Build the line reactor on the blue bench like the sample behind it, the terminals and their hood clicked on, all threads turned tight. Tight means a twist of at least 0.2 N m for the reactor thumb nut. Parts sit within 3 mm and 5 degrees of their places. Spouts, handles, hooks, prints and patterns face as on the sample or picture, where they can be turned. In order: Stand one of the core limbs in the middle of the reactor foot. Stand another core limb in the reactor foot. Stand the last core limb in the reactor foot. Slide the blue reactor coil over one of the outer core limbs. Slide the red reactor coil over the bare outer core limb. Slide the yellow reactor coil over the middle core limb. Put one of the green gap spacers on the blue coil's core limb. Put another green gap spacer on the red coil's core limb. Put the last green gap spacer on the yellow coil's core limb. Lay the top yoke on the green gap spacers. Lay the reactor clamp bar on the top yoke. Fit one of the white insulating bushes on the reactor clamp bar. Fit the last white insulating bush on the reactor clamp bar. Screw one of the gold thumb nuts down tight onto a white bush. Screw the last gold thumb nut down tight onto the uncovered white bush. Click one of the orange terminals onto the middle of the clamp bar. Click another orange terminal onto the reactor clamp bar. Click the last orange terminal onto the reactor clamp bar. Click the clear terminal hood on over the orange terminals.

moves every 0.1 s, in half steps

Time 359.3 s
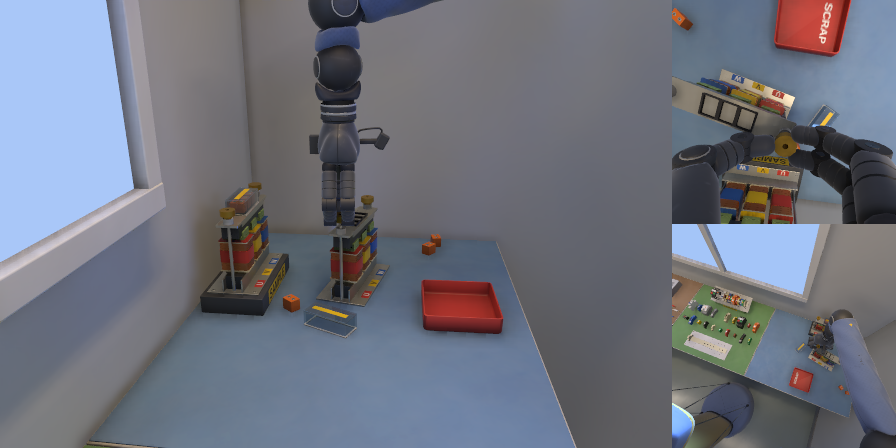C520 R501581474501600500497500400015t500479659i515517659m485516660e601458493

hold
hold
R503502498
R503504498
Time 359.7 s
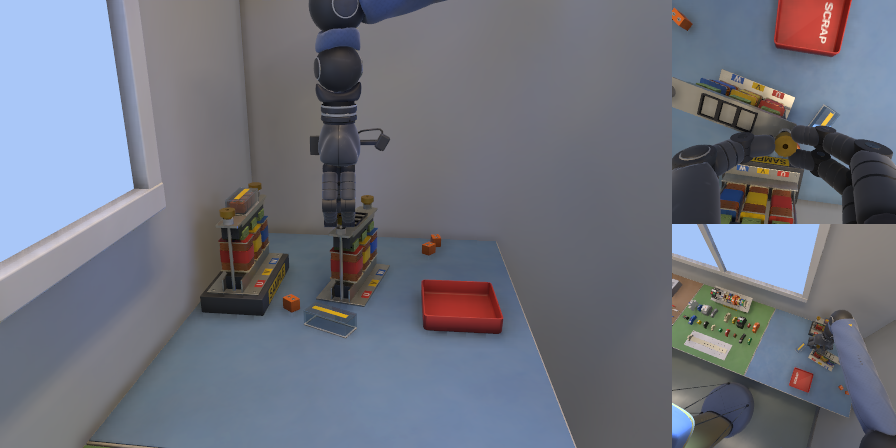C520 R501582475501600500497500400015t500479659i515517660m485516660e601458493

R503506498
R502508496
R502506496
R501502497
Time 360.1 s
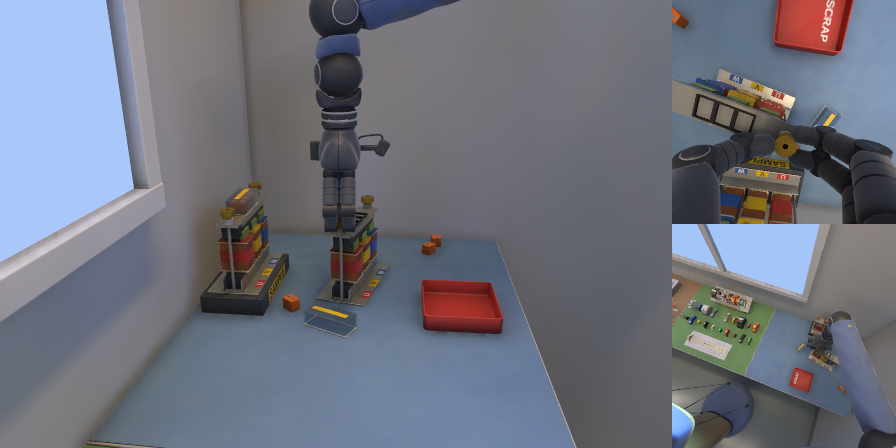C520 R501584474501600500497500400015t500479659i515517660m485516660e601460492

hold
Ri500496498m500496498
Ri500497499
Rm500497499
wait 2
R499500498t500502499i500498499m500498499
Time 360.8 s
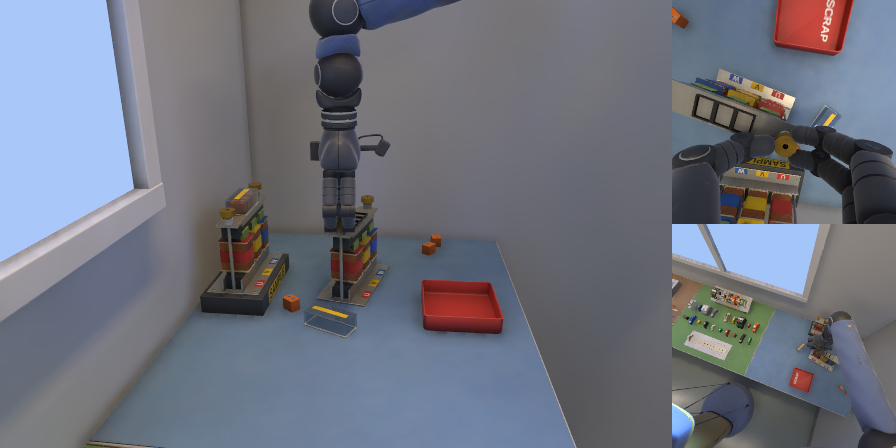C520 R501584474501600500497500400015t500479659i515517660m485516660e601460492

R496504500t500501500i500499500m500499500
R490502503t500499500i500501500m500501500
R482502508t500497500i500502500m500503500
R469500514
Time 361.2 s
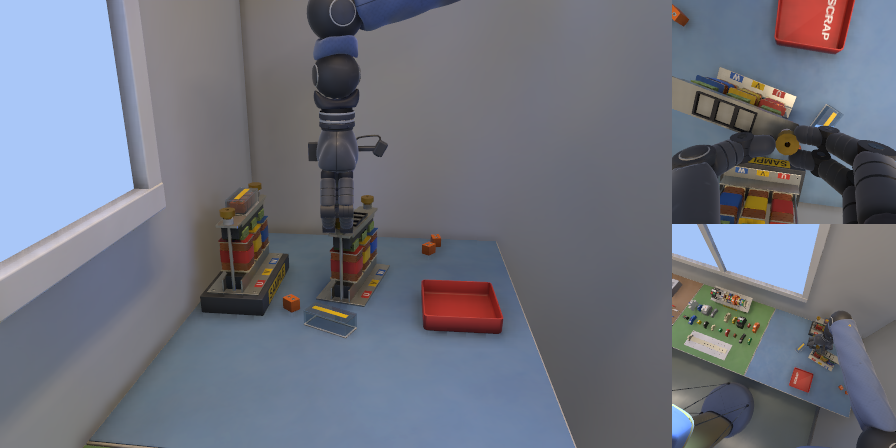C520 R500584475501600500497500400018t500479658i515520660m485517660e599460492

R462500514t500499500e463500485
R475500496i500492498e474498488
R496498477i500490497
R516494467i500492498
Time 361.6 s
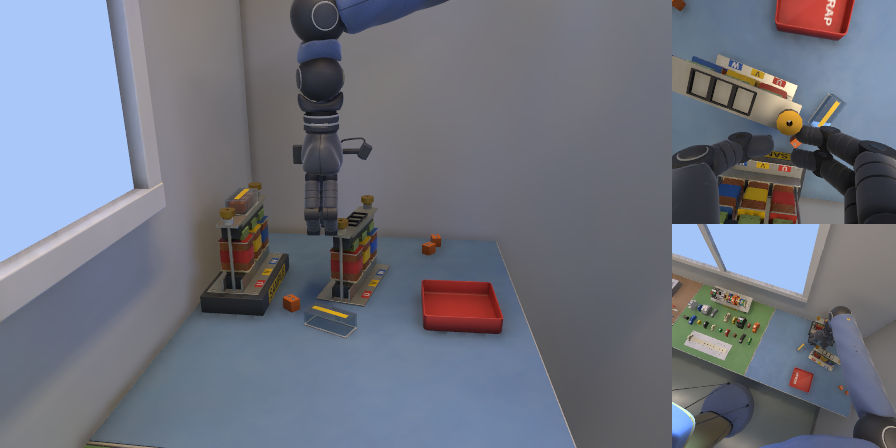C520 R494585475501600500497500400020t500477658i515520660m485519660e594460490

R524492470i500498500m500502500
R526494489t500501500i500502501
R524496509
R533500508
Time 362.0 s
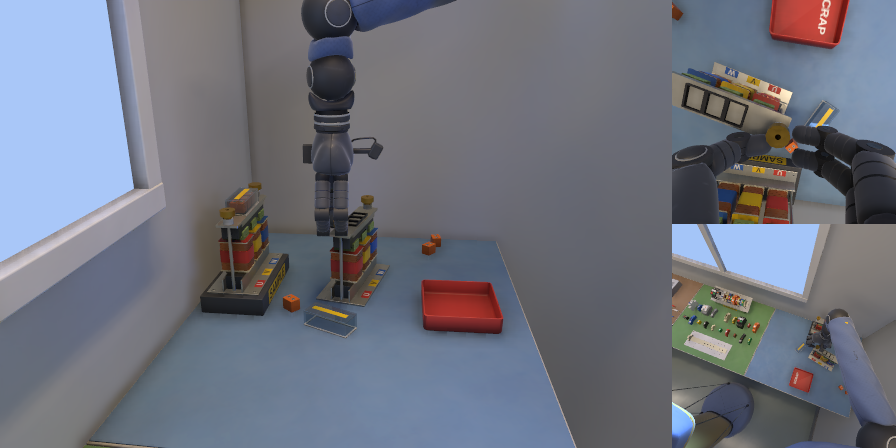C520 R498584472500600500497500400022t500475660i515519660m485520660e598460492

R537498499t500504499
R533496485t500504499
R528496476t500505498
R522496487
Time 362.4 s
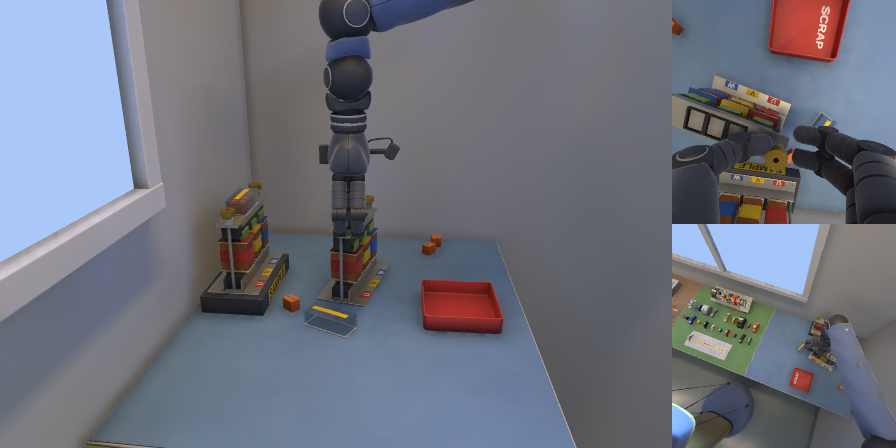C520 R506585471501600500497500400022t500476659i515520660m485521660e604460494

R520498507t500505498
R514498527t500502499e514494503
R505498536t500499500e504498502
R485496518t500498501e485504495
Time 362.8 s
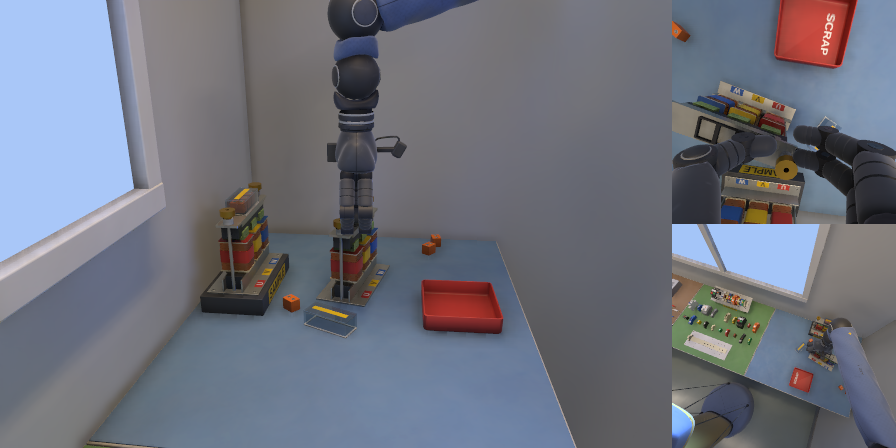C520 R508585476501600500497500400020t500480658i515520660m485524661e607459495

R468498498t500498501m500496499e467506487
R453498495m500493499e450504483
R449500500m500491498
R455498506m500491497
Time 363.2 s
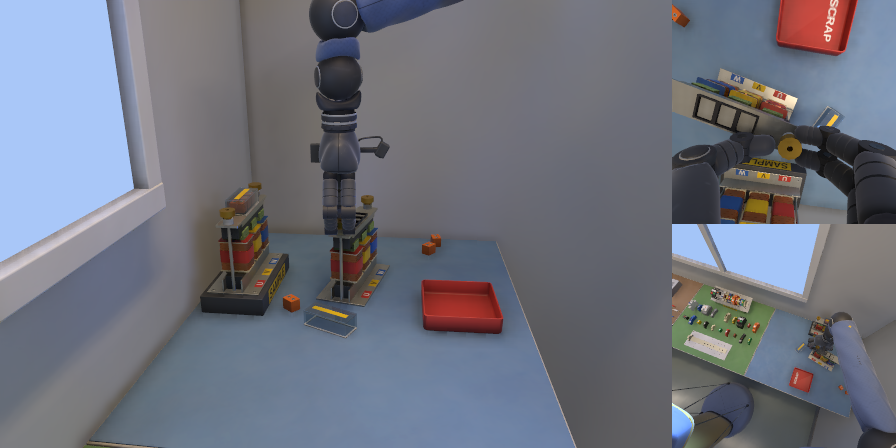C520 R500585476501600500497500400022t500478658i515524661m485522661e599460492

R458494508m500497499
R477498497i500492498m500501500
R497498476i500490497
R515496466i500492497
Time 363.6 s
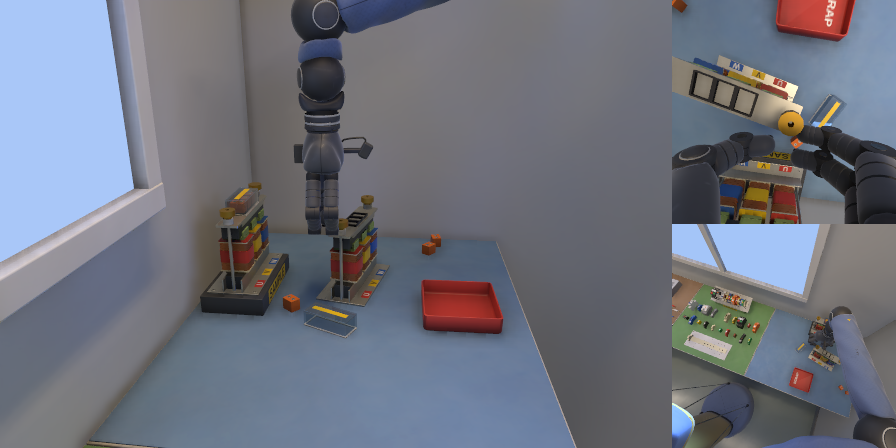C520 R494585475501600500497500400020t500478659i515522661m485519660e595460490

R523494468i500496498
R525496487i500501500
R526498508
R534500510
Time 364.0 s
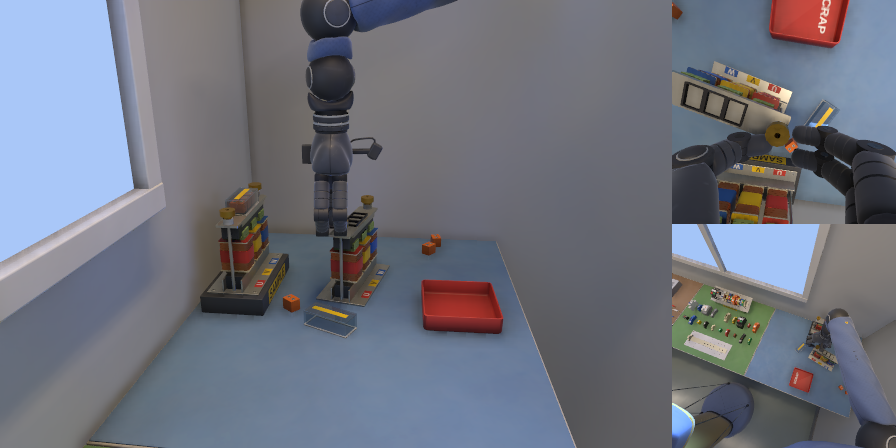C520 R498585473500600500497500400022t500476660i515519659m485520660e598460491

R538498498t500503499
R535496484t500504498e516496507
R528498476e509496504
R524498486t500505498e510506506
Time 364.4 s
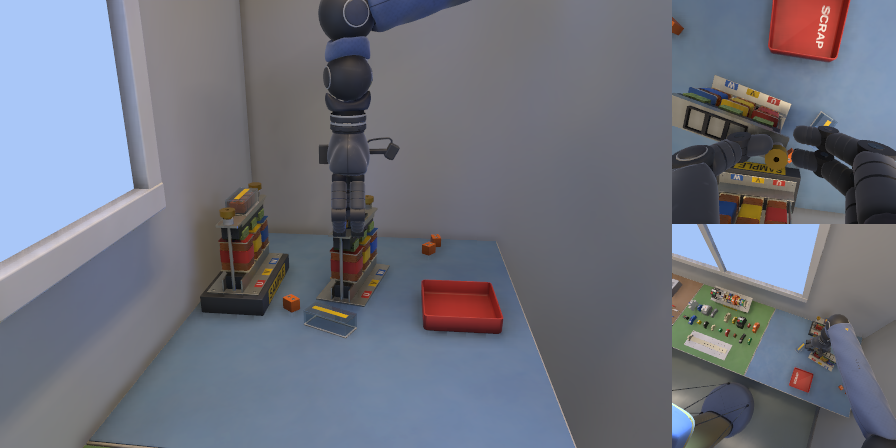C520 R505585472501600500497500400022t500475660i515520660m485520660e604459493

R522498506t500505498e517504506
R515496529e513504506
R505496536t500499500e507504503
R488498519t500498501
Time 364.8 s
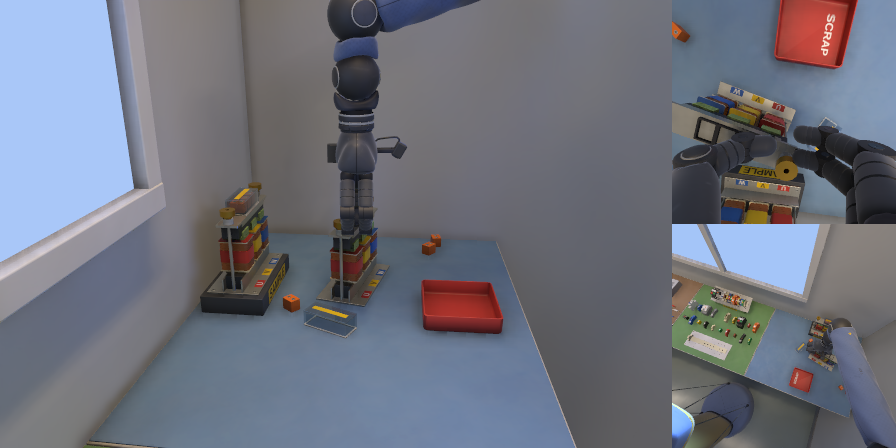C520 R508585476501600500497500400019t500480658i515520660m485523661e607459495

R467496499
R452498494
R446498499m500491497
R453498507m500491497
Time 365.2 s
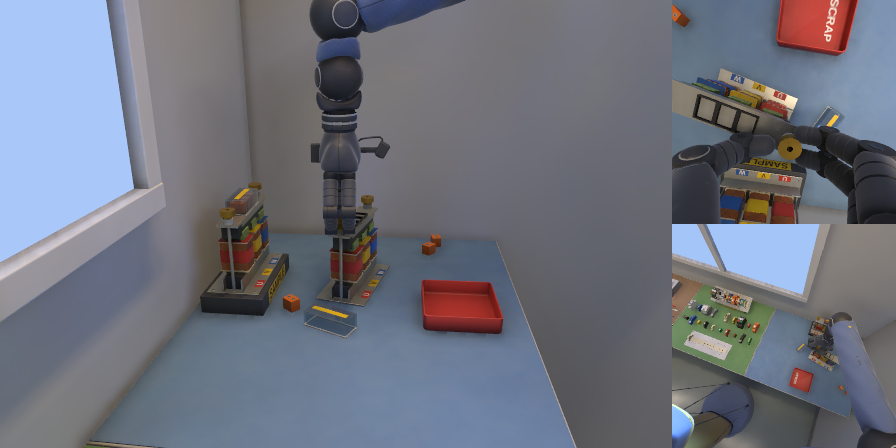C520 R500585476501600500497500400022t500478659i515523660m485522660e599460492

R457494507m500497499
R474496495i500492498m500501501
R493498476i500489497m500502501
R513498467i500491497e497496499
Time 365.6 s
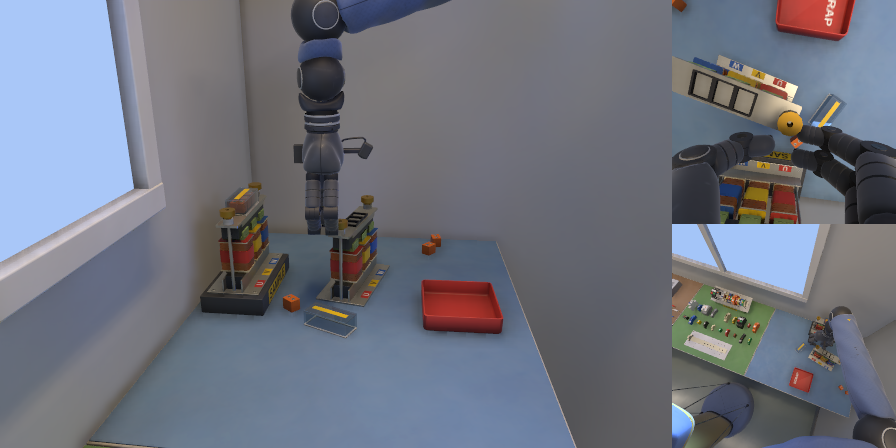C520 R494585475501600500497500400021t500478659i515522661m485520660e594461490

R524494470i500496499e505496504
R526494489i500501500
R527496507
R535498507
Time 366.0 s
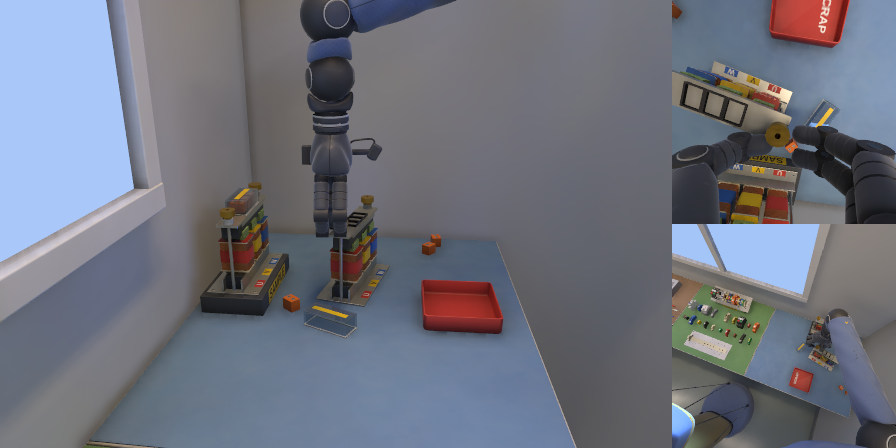C520 R498585473501600500497500400022t500476660i515519660m485520660e598459491

R538496498t500503498
R537496485t500504498
R530496475t500505497
R522496487t500505498
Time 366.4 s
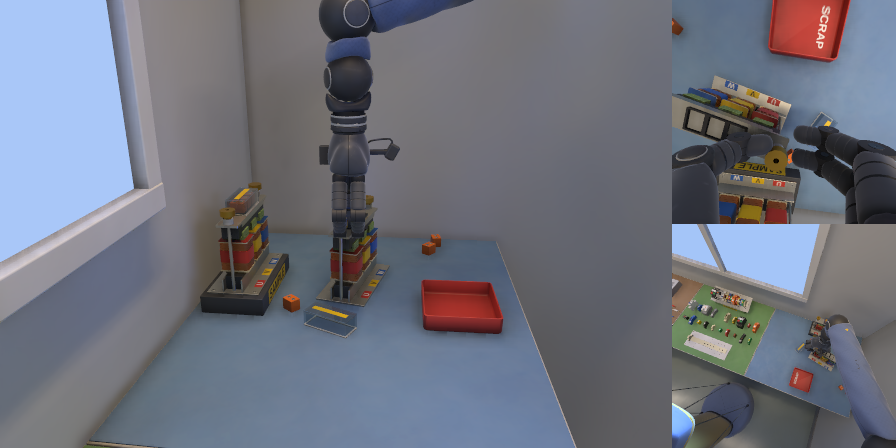C520 R506585471501600500497500400022t500476659i515520660m485520660e604460494

R520498507t500505498
R514498527t500501500
R505498536t500499501
R488498519t500498501
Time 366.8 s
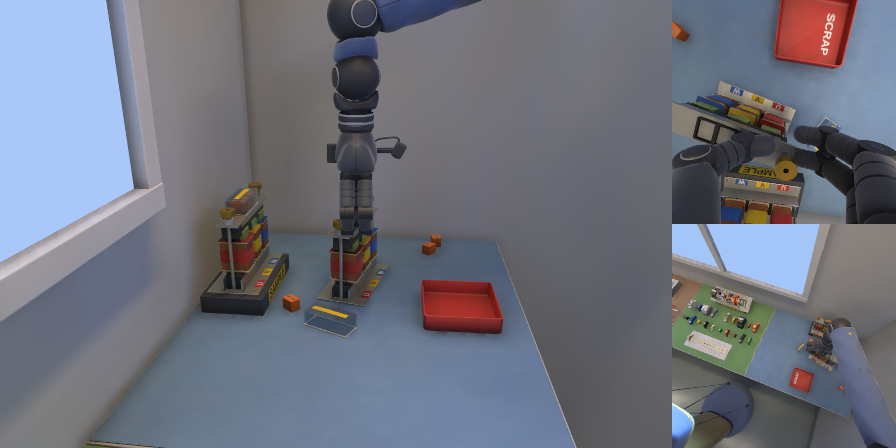C520 R508585475501600500497500400019t500480658i515520660m485522660e607460495

R469496500m500496499
R453498495m500493498e448496482
R448498498m500491497e447500481
R450496506m500490496e454502481
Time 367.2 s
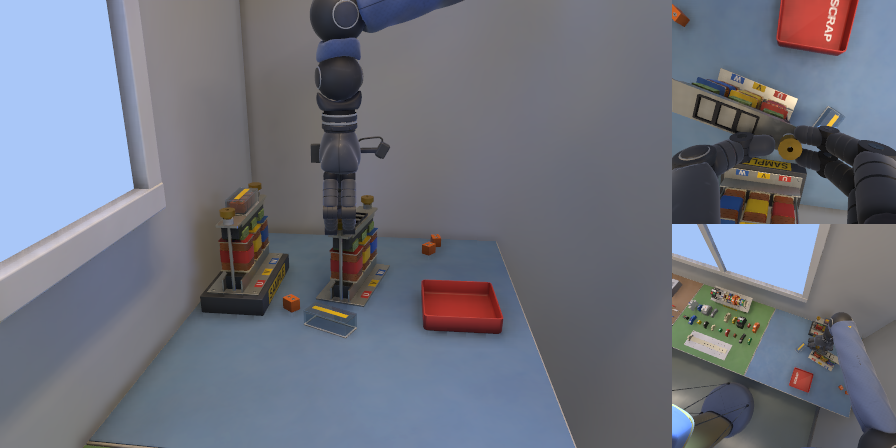C520 R500585476501600500497500400022t500478658i515523660m485522661e599460492

R457494507m500497499e460504484
R474494495i500492498m500501500
R493498476i500488496m500502501
R511496468i500491497
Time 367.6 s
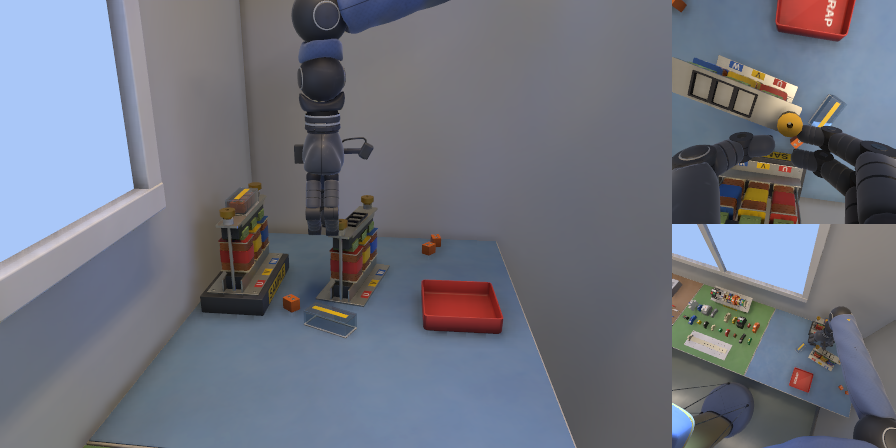C520 R494585475501600500497500400020t500478658i515522660m485520659e594460490

R523494468i500496499
R526494489i500501500
R524496509i500502501
R521498508
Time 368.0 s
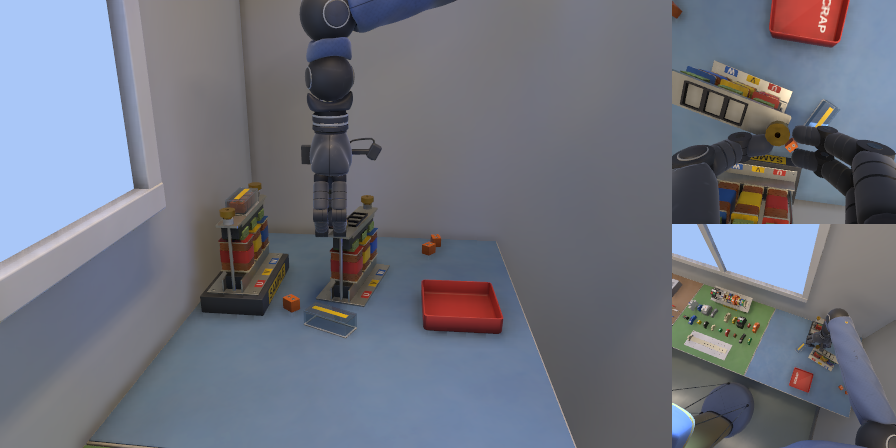C520 R497585472500600500497500400021t500476659i515519659m485520660e598460491

Rt500502499
Rt500503499i500501500
hold
hold
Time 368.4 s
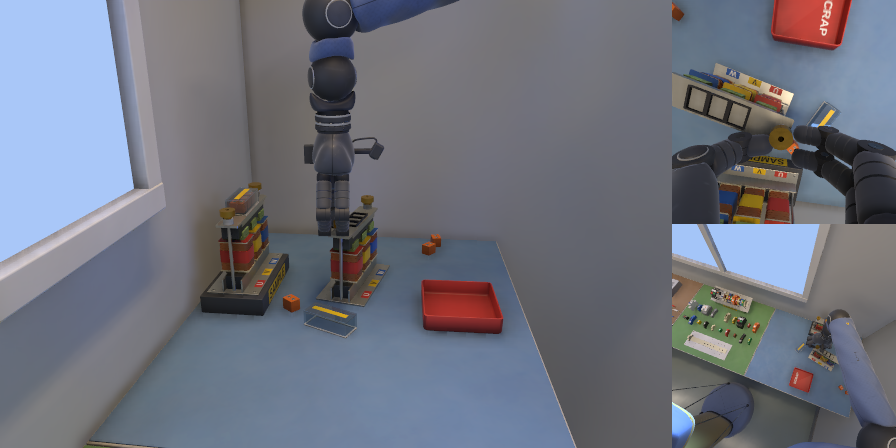C520 R499585473501600500497500400021t500476659i515520660m485520660e599460492

hold
Rt500504498
hold
R509498499500490500500t500502498i500502500m500502500
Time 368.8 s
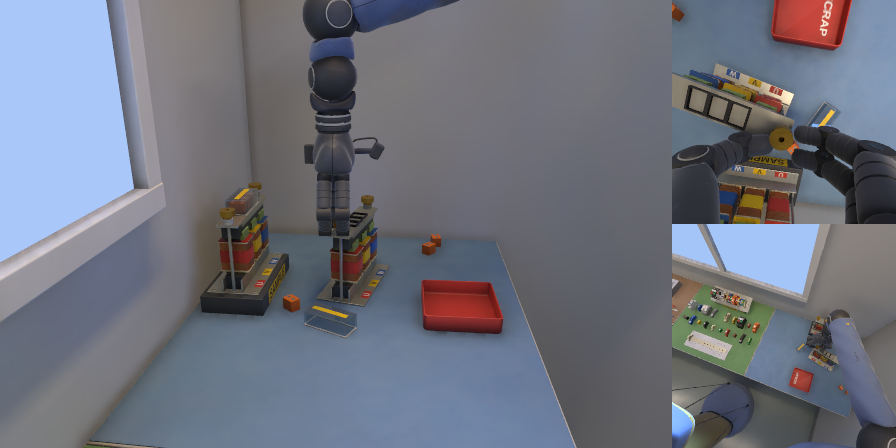C520 R499585473501600500497500400021t500477659i515520660m485520660e599460492

R514498503500454500500t500502498
R517498506501422502500e507488503
R511496503501408502500
R503496498500406500500
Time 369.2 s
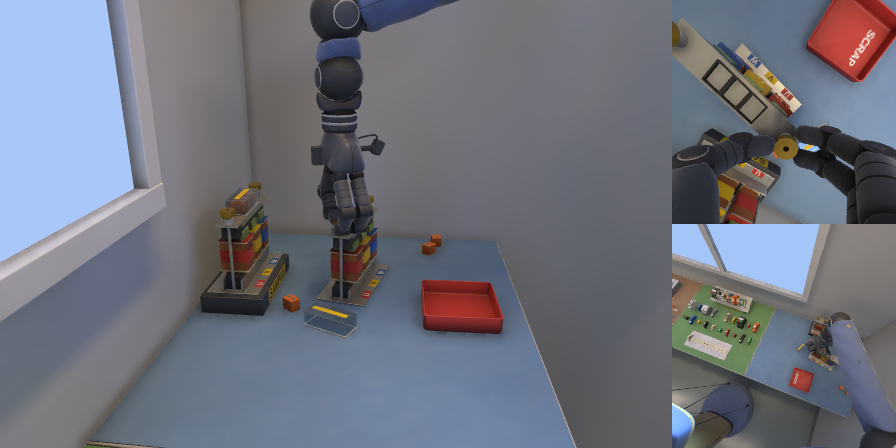C520 R501585475500600500546500411022t500478658i515522660m485522660e600457492

R498498497500406500500
R498498497501406502500t500500501e490484494
R501498495501406502500
R501496495500408500500
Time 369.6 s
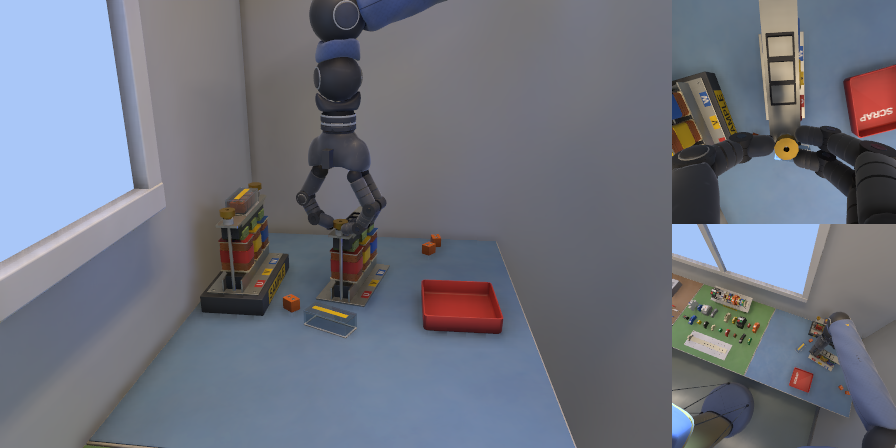C520 R501585474500600500590500456022t500478658i515522660m485522660e599454492

R504496495500408500500t500499500
R502494496501406502500
R502496496501406502500e490484494
R502496496500406500500
